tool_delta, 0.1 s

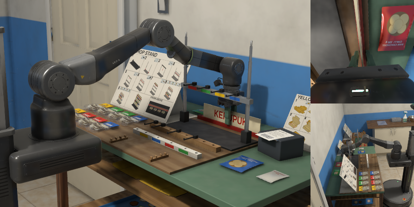R 312 575 1884, 0 100 0, 78 0 63, 22. Base. Camera 617, 0 26 97, 100 -1 0

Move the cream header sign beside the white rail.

R500500500500500500493 B500500500
